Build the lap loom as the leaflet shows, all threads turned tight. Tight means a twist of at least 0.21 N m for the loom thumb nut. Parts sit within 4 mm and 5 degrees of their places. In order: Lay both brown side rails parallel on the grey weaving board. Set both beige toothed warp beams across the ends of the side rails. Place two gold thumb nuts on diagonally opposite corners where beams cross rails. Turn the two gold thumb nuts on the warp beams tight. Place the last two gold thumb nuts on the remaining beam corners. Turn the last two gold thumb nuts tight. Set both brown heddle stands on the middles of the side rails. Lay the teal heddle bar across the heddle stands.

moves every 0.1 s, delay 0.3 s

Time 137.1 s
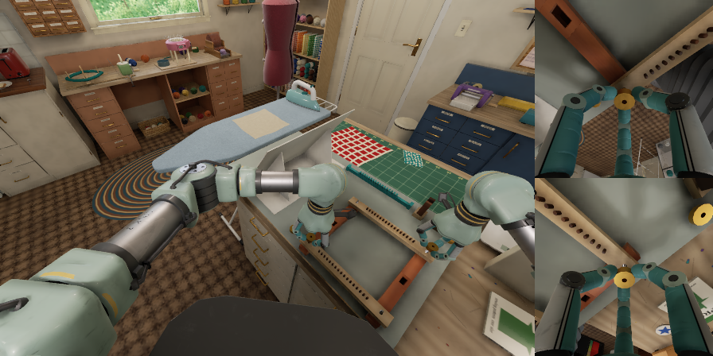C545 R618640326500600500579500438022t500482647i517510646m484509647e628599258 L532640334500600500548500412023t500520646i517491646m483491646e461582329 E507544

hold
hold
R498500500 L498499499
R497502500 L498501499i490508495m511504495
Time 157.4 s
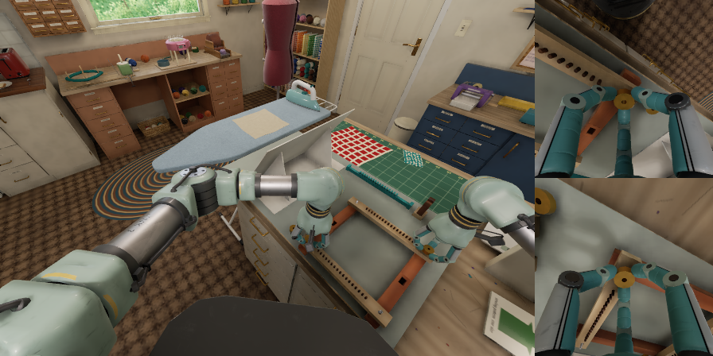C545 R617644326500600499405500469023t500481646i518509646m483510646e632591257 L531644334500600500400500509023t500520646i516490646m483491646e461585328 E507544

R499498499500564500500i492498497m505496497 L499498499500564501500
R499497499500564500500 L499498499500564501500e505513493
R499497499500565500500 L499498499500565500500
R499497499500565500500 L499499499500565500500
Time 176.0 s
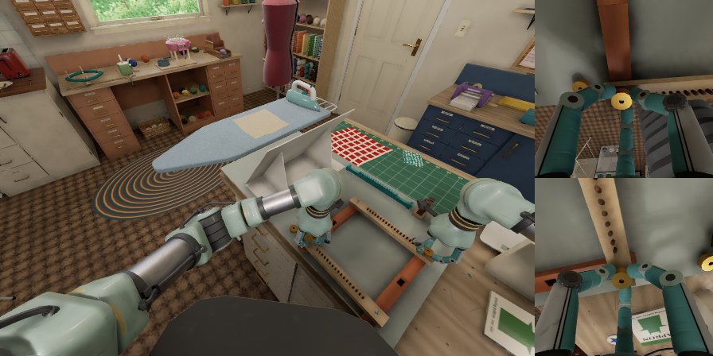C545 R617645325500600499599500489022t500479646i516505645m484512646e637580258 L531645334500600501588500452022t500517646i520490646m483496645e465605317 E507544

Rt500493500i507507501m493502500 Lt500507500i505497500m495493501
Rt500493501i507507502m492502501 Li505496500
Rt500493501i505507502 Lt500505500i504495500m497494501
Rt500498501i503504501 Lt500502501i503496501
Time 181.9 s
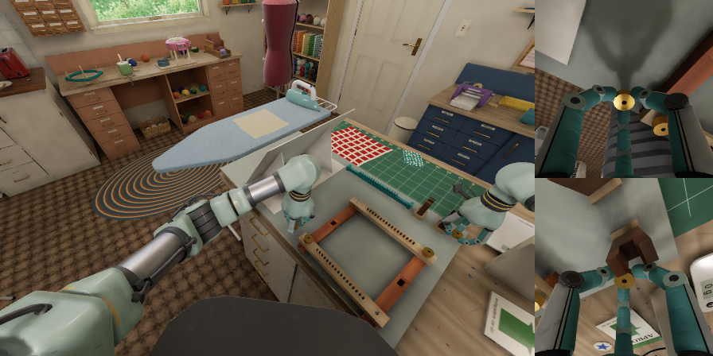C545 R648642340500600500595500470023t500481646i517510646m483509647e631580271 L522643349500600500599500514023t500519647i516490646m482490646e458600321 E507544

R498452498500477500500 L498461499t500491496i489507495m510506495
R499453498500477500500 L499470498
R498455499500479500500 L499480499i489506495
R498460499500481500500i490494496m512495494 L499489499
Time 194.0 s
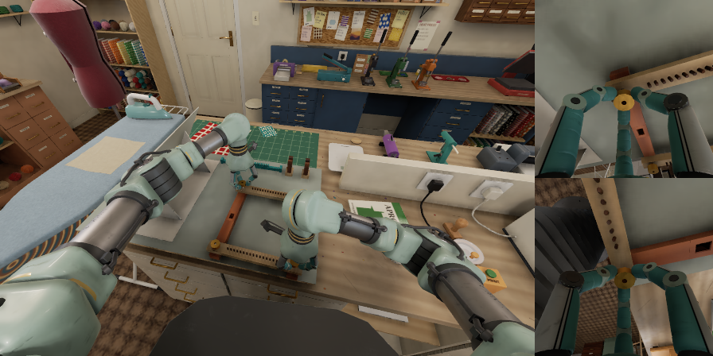C545 R519642315500600500585500552023t500481646i517510646m483510646e583606300 L476642391500600499600500496023t500519646i516490646m482490646e439580330 E507544

hold
L500499497
Lm510505496
hold
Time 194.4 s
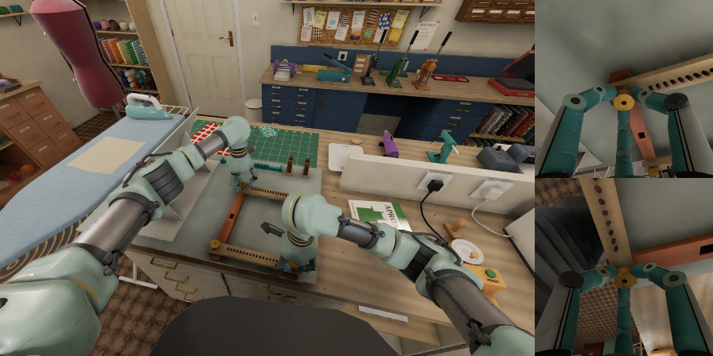C545 R518644315500600500585500552023t500481646i517510646m483510646e583607299 L476644391500600499600500496023t500519646i516490646m482490646e439581330 E507544

R500499499500502500500 L500499498500502500500
R500499499500511500500 L500499498500511500500
R500499499500523500500 L500499498500523500500
R500499499500540500500 L500499497500540500500
R500499499500553500500e505489506 L500499498500553500500
R500499499500561500500i488497496m509493496 L500499498500561500500
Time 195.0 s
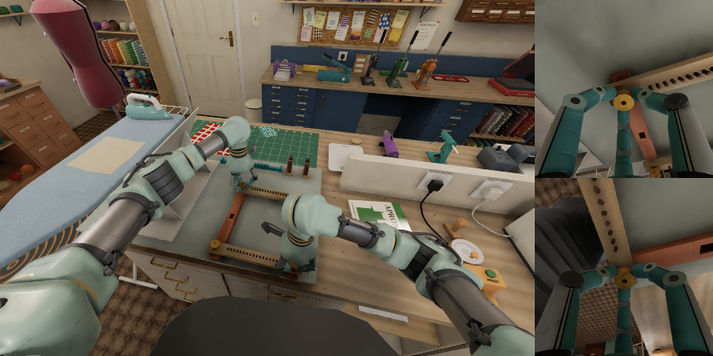C545 R518644315500600500589500546023t500481646i518510646m483510646e583606300 L476644391500600500599500489023t500519646i516490646m483490646e439581330 E507544

R500499499500563500500 L499499498500564500500i491506496m509505496
R501499499500564500500e505486507 L499499498500564500500
R501499499500564500500 L499499498500564500500
R500500498500564500500 L500499498500564500500
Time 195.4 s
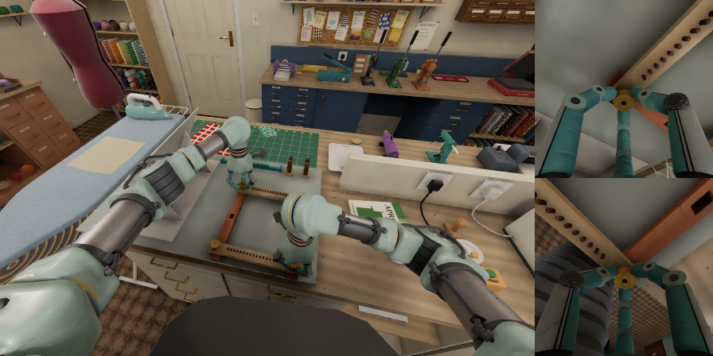C545 R518644315500600500599500484023t500481646i518509646m484511646e585601303 L476644391500600499573500432023t500519646i516490646m483490646e440582330 E507544

R500500498500564500500e504487506 L500499498500564500500
R500500498500564500500 L500500498500564500500
R500500498500564500500e503490504 L500500498500564500500
R500500498500563500500 L500499498500564500500
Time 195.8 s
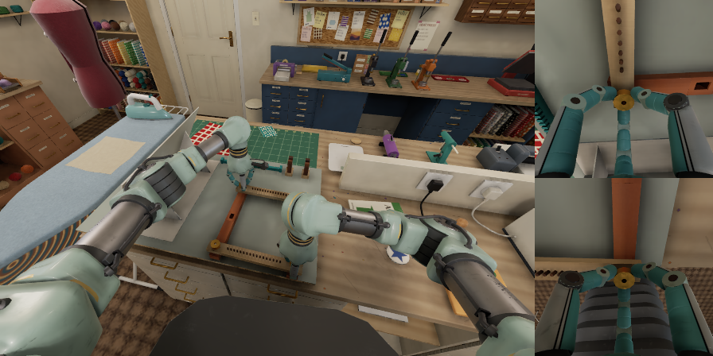C545 R518644316500600500559500419023t500481646i518509646m483510646e587595306 L476644391500600499503499400023t500519646i516490646m483490646e440583330 E507544

R500500498500563500500 L500499498500564500500
R500500498500564501500e501488505 L500499499500564500500
R500500498500564501500 L500499499500564500500
R500500498500564501500e502491503 L500499498500564499500
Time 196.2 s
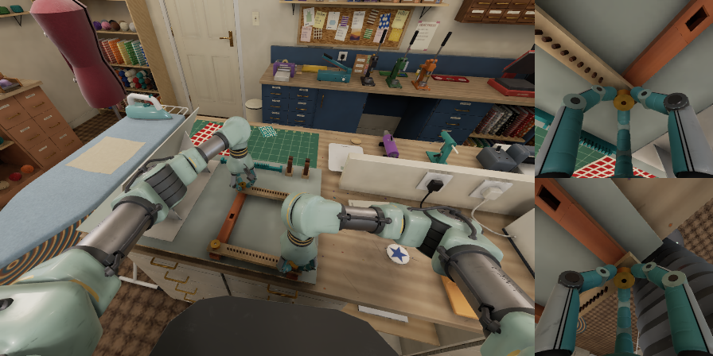C545 R519644316500600500485501401023t500481646i518509646m484510646e588590308 L476644391500600499432499427023t500519646i516490646m483490646e441584330 E507544

R500499498499564500500 L500499498500564499500
R500499498499564500500e500490504 L500499498500564500500
R499500498499564500500 L501499498500564500500
R499500498500564500500 L501499498500564500500
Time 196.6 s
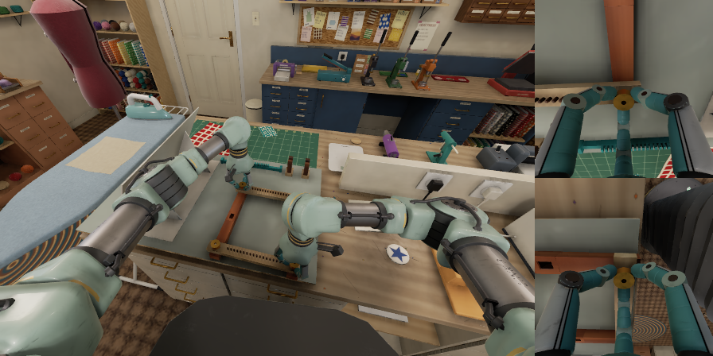C545 R519644316500600501419500441023t500481646i517509646m483510646e588586310 L476644391500600499400500497023t500519646i517490647m483490646e441584329 E507544

R500499498500564500500e500491503 L501499498500564500500
R500499498500564500500i490498496m509494496 L501499498500564500500
R500500498500564500500 L501499498500564499500
R499500499500564500500e501492503 L500499498500564499500
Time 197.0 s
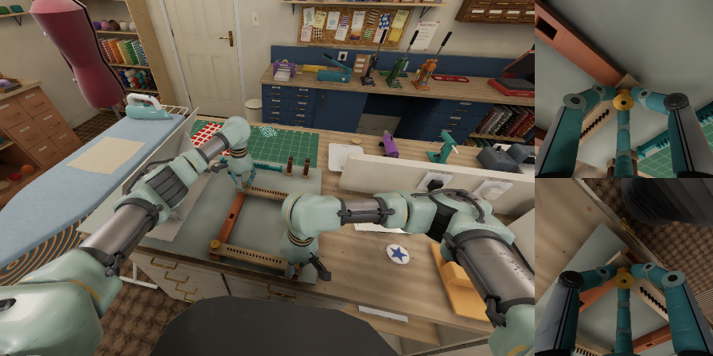C545 R519644315500600500401500516023t500481646i517509646m483510646e588581311 L476644391500600499427500569023t500519646i517490647m483490646e441585329 E507544

R499499499500564500500 L500499497500564499500
R500499499500564500500i491497496m509494496 L500499497500564500500
R500499499500564500500 L500499497500564500500
R500499499500563500500e500492502 L500499498500564500500
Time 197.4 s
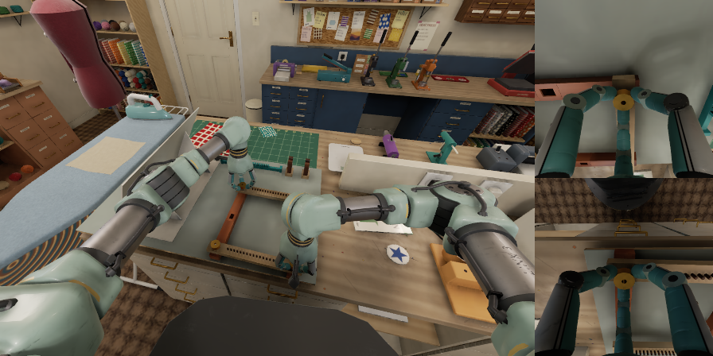C545 R519644315500600500441500581023t500481646i517510646m483510647e588578312 L476644391500600499497501600023t500519646i517490647m483490646e442585329 E507544

R500499499501560500500 L500499497500560500500
R500499499501542500500 L500499497500542500500
Ri490496495m509494495
R500499499500506500500
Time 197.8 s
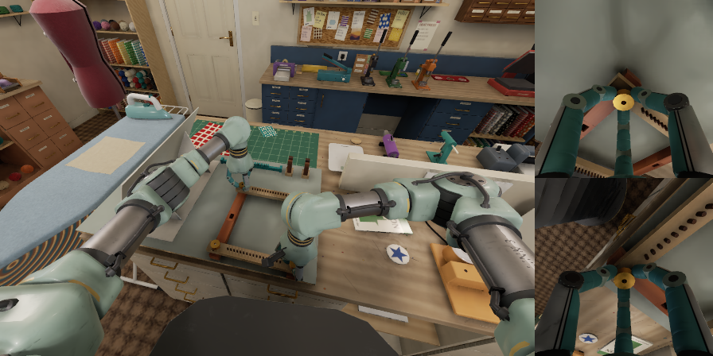C545 R519644315500600500515500599023t500481646i517510646m483510647e588574314 L476644391500600499569501573023t500519646i517490647m483490646e442585329 E507544

hold
hold
R500499499500497500500t500506498i492497497m508495497 L500499498500498500500t500494498i492504497m506504498
R500499499500494500500t500502499i497499499m503498499 L500499498500494500500t500498499i497501499m502501499
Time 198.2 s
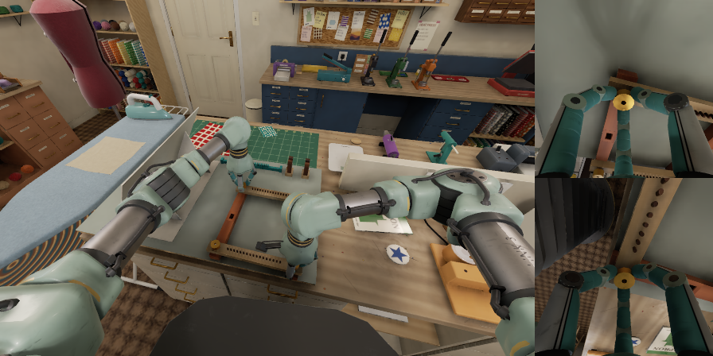C545 R519644315500600500542500591023t500481646i517510646m483510646e587573314 L476644391500600499586501551023t500519646i517490647m483490646e442586329 E507544

R500499499500485500500t500499500i501500500m499500500 L500499497500485500500t500501500i501500500m499500500
R500499499500475500500t500498500i502501500m498501500 L500498497500473500500t500502500i502499500m498499500
R500499499500459500500t500497500i503502500m497502500e503511496 L500498497500458500500t500503500i503498500m497499500e501496502
R500499499500447500500t500497500 L500498498501446500500t500503500m497498500
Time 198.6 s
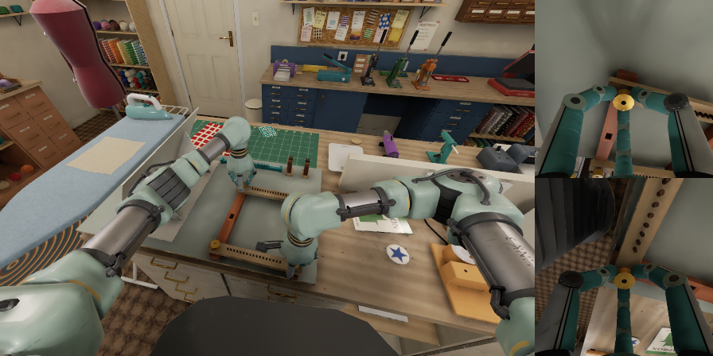C545 R518644315500600500538500593024t500481646i518510646m482510647e587573314 L476644391499600499584501554024t500519646i517490647m483489646e442586329 E507544

R500499498500439500500 L499498498501439500500t500503500i502498500m499499500
R500498499500436500500t500498500m499501500 L499498498500436500500i502498500m499500500
R500499498500435500500t500498500i501500500m499501500e502513495 L499498498500435500500t500502500m499500501
R500499499500436500500 L500498498500435500500
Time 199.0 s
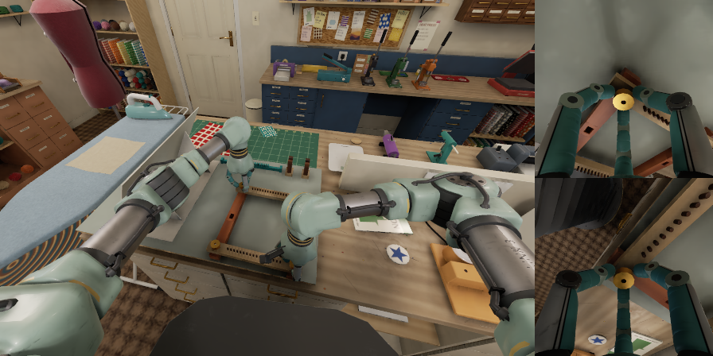C545 R519644315500600500488500599031t500477646i520512646m479511647e588576313 L476644390500600500546501589030t500523646i520489647m480488646e441585329 E507544

R500499499500436500500 L500498498500436500500m498500500
R501499499500436500500e501514495 L500498498500436500500m499500500
R500499498500435500500 L500498498500436501500
R500499498500436500500 L500498498500436501500
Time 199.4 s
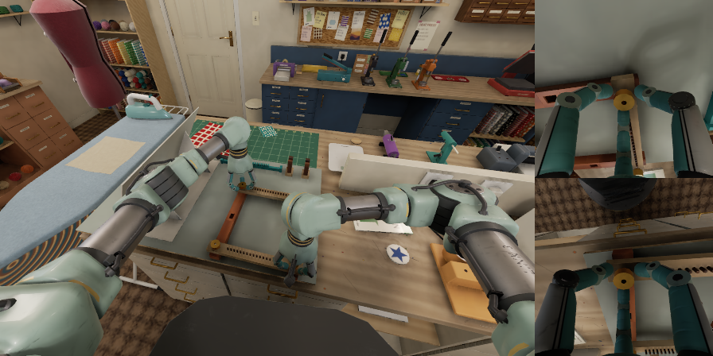C545 R518644315500600500415500553033t500475646i521512646m478512647e588580312 L476644390500600499460501591034t500525646i522487647m479488647e441585329 E507544

R500499499501436500500e500513495 L500497497500436500500
R500499499500436500500 L500498497500436500500
R500499499500436500500e500517493 L500498498500435500500
R500498499500436500500 L500498498500435500500
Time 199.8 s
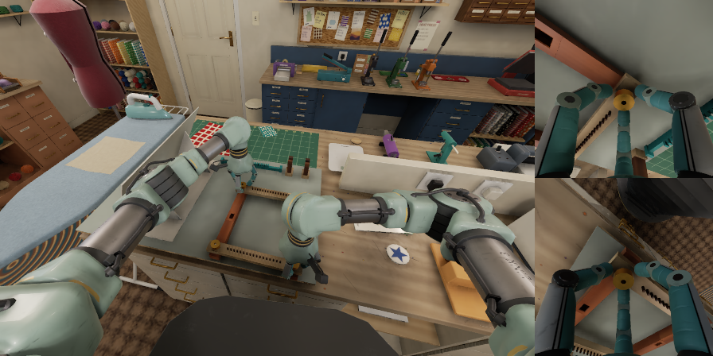C545 R519644315500600500401500487034t500475646i521512646m478512647e588584310 L476644390500600499411500545034t500525646i522487647m478488646e441584329 E507544

R500499499500436500500 L500498498500435500500
R500499499501435500500e499515493 L500498498500436501500e503495501
R500499499501435500500 L500498498500436501500
R500499498500435500500 L499497498500436501500
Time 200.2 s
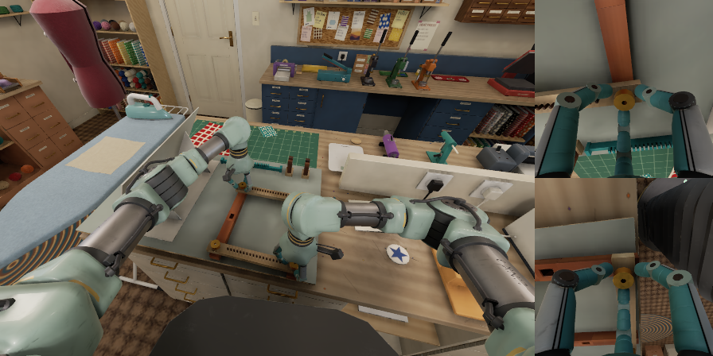C545 R519644315500600500440500420034t500475646i521512646m478512647e588589308 L476644390500600499405500468034t500525646i522487647m478488646e441584329 E507544

R500499499500436500500e497515493 L500498497501436500500
R500499499500436500500 L500498497501436500500
R500499499500436500500e496519491 L500499498501436500500
R500499498500436500500 L500499498500436500500
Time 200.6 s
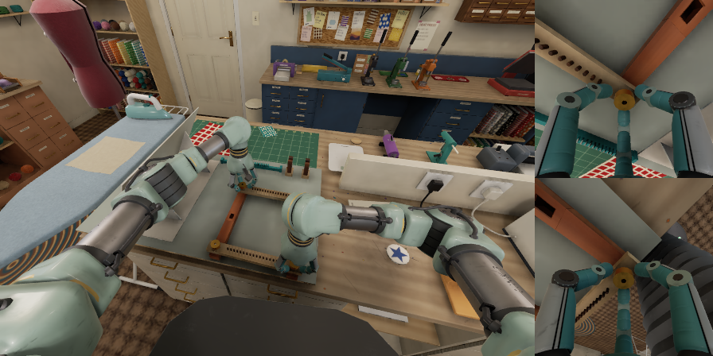C545 R519644315500600500524500403034t500475646i521512646m478512647e587593306 L476644391499600499465499406034t500525646i522487647m478488646e440583330 E507544

R500499498500436500500 L500498498500435500500
R500499499501436500500e495517491 L501498498500435500500
R500498499501436500500 L500498498500436500500
R500498499500436500500 L500498498500436500500
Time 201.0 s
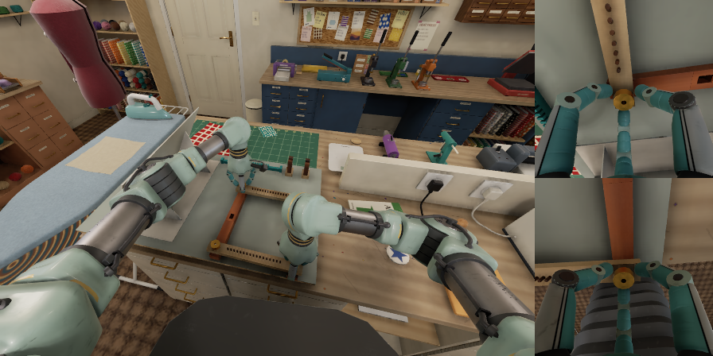C545 R519644315500600499586500449034t500475646i521512646m478512647e586599303 L476644390500600499542500409034t500525646i522487647m478488646e440582330 E507544

R500499499500436500500e493518490 L500498497501436500500
R500499499500439500500 L500498498501439500500
R500499498500458500500 L500498498500458500500
R500498499500479500500 L499498498500479500500
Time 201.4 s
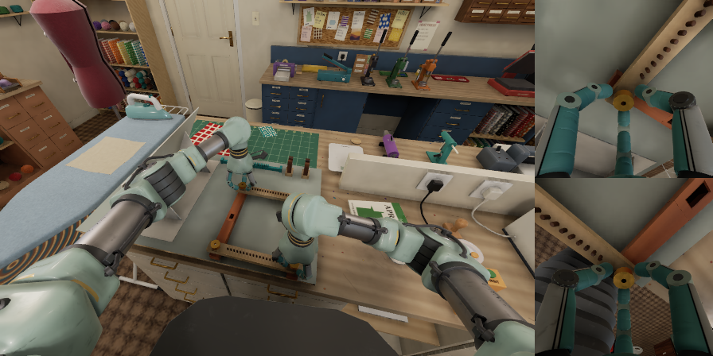C545 R519644315500600500599500515034t500475646i521512646m478512647e584604301 L476644391500600499590500457034t500525646i522487647m478488646e440582330 E507544

L500498498500494500500
R500499499
hold
Rt500504500i497498500m504498500 Lt500496500i496503499m503502500
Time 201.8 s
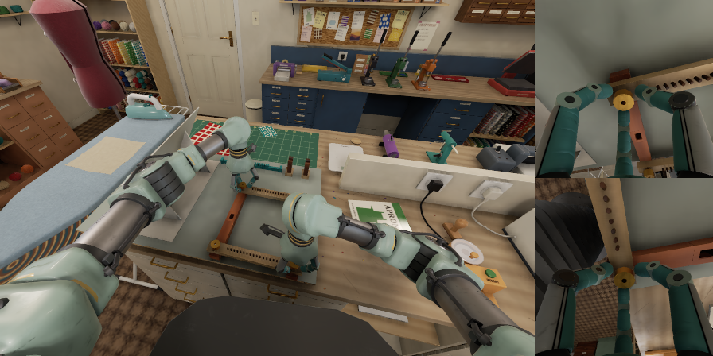C545 R519644315500600500581500559034t500475646i521512646m478512647e583607299 L476644391500600499600500503034t500525646i522487647m478488646e439581330 E507544

R500499499500502500500i496498500 L500498497500503500500i495503499m504502500
R500499499500506500500t500504500m505498500 L500498497500506500500t500495500i495503500m504502500e504496502
R500499499501515500500t500501500i499499500m502499499 L500498498500515500500t500499499i498501499m502501499
R500498499501526500500t500504499i495497498m506497498e502497502 L500498498500525500500t500496498i494503497m505503497
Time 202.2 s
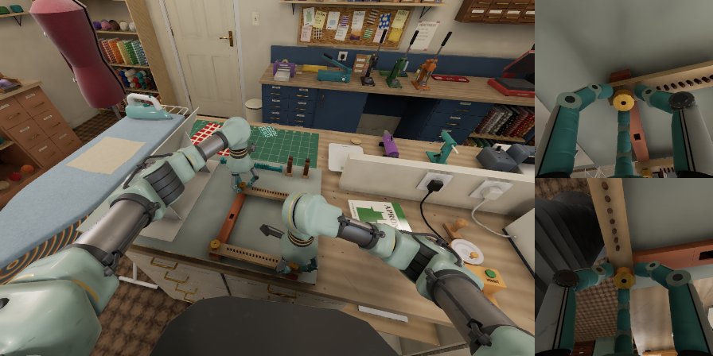C545 R519644315500600500581500558029t500478646i520511646m480511647e583607299 L476644391500600499600500503029t500522646i520489647m480489647e440581330 E507544

R500498499500541500500t500507497i491495496m509494495 L500498498500541500500t500495498i493505496m507504497
R500498498500553500500t500504498i495497497m505496497 L500498498500554500500t500498499i496503498m504502498
R500498499500561500500t500504498i494498497m505495497e506485508 L500498498500561500500t500498499i496504498m505501498
R500498498500563500500m505495497 L500498498500564500500t500497499i495504498m507501498
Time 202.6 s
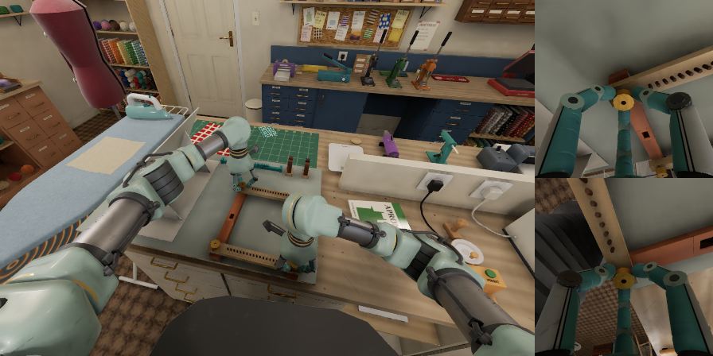C545 R519644315500600500594500533023t500480646i518509646m484511646e584606300 L476644390500600499597500475024t500520645i517489646m482491646e439581330 E507544

R500498499500564500500 L500498497500564500500t500496499i495505498
R500498499500564500500e505486507 L500498497500565499500
R500498499500565500500 L500498498500564499500i494505497m508502497
R500498499500565500500 L500498498500564500500
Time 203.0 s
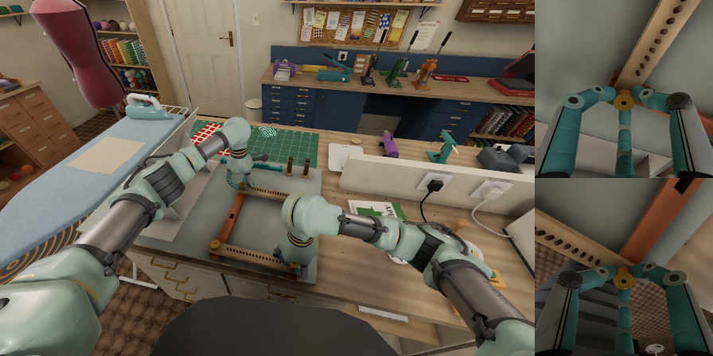C545 R519645315500600500591500459023t500480646i518509645m484510646e586600303 L476644390499600499553500415024t500520646i517489646m482491646e440582330 E507544

R500498499500564500500e503487506 L500498498500564500500t500495498i493505496
R500498499500564500500 L500498498500565500500m508502497
R500498499500564500500 L500498498500565500500
R500498499500564500500e502487506 L500498497500564500500
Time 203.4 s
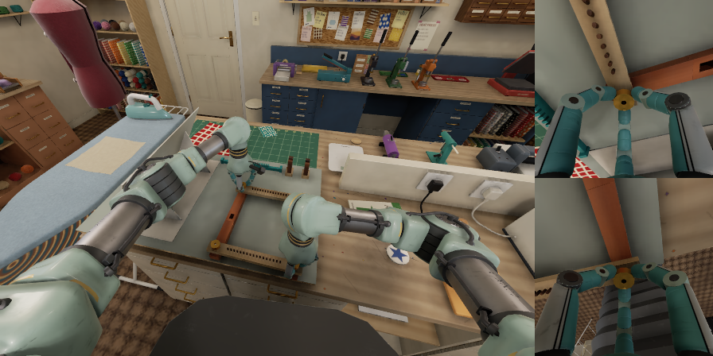C545 R519645315500600500535500406023t500480646i517509645m484510646e587594306 L476644390500600499477499403024t500520646i517490646m482491646e440583330 E507544

R501498498500564500500 L500498497500564500500t500494497i492506496m510503496
R501498498500565500500e502489504 L500498498500564500500
R501498498500565500500t500505498i493498498m505495497 L500497498500565500500
R500498499500565500500t500506498i492497497m507494497 L500497498500565499500
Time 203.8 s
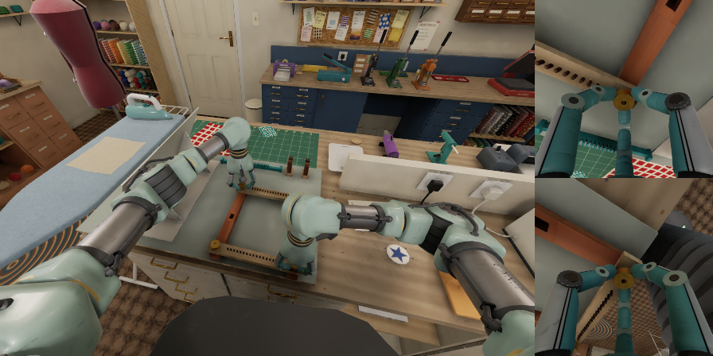C545 R519644315500600500450500413023t500480646i517509645m484510646e588589308 L476644390500600499410499457023t500519645i517490646m482491646e440584329 E507544

R500498499500564500500t500505498i493498498m506495497e500489505 L500497497500564499500
R500498499500564500500t500504498i494498498m505495497 L500498497500564500500
R500498499500564500500 L500498497500564500500
R500498499500564500500e500489504 L500497498500565500500
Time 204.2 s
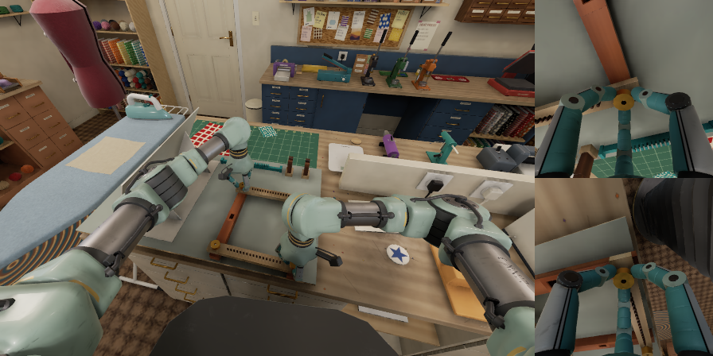C545 R519645315500600500406500466023t500480646i517509646m483510646e588584310 L476644390500600499403500525023t500520645i517490646m483491646e441584329 E507544

R500498499500564500500 L500497498500564500500
R500498498500565500500 L500497498500564500500
R500497498500565500500e500490503 L500497497500564500500
R500498498500565500500t500506498i493497497m507494497 L500497497500565500500
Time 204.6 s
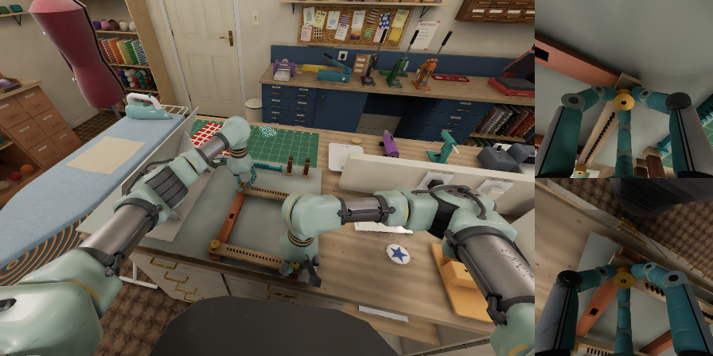C545 R519644315500600500409500542023t500480646i517509646m483510646e588580311 L476644390500600499449501586023t500520645i517490646m483491646e441585329 E507544

R500498498500564500500t500505498i494498497m506495497 L500497497500565499500
R500498499500564500500e499490503 L500498498500565499500
R500498499500564500500 L500498498500564499500
R500498498500561500500 L500497497501561500500
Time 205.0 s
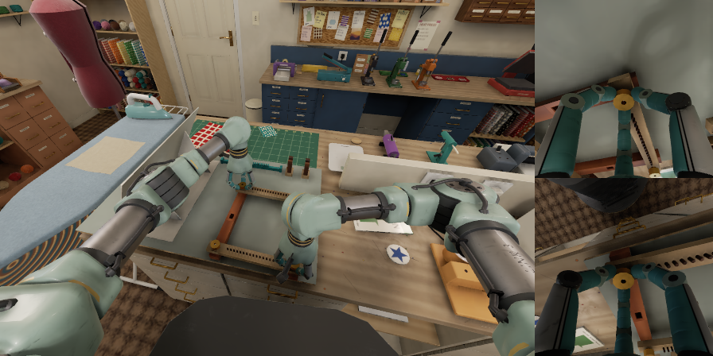C545 R519645315500600500467500594023t500480646i517509646m483510646e588576312 L476644390500600499526501597023t500519645i517490646m483491646e441585328 E507544

R500498498500542500500 L500497497501542500500
R500498498500521500500 L500497498500521500500
L500498498500506500500t500496499i495504498m507500498
L500497498m507500497
